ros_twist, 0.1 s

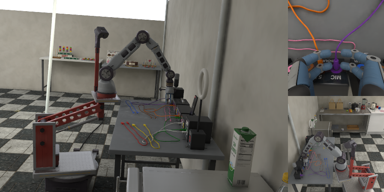R 787 -211 849, 2 -6 -100, 26 96 -6, 21, tips 18 -18 130, 18 19 130, -18 18 131, -18 -17 130. Base. Camera -94 -2401 1420, 28 94 -21, 96 -27 7

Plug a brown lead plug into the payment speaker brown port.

twist: {linear: {x: -0.078, y: -0.007, z: 0.089}, angular: {x: 0.00, y: 0.01, z: -0.35}}
gripper: {position: 0.018}
thumb: {thumb_x: 0.000, thumb_y: 0.000, thumb_z: 0.000}
index: {index_x: 0.000, index_y: -0.003, index_z: -0.011}
middle: {middle_x: 0.000, middle_y: 0.000, middle_z: 0.000}
ring: {ring_x: 0.000, ring_y: 0.000, ring_z: 0.000}
cmd_vel: {linear: {x: 0.000, y: 0.000}, angular: {z: 0.00}}
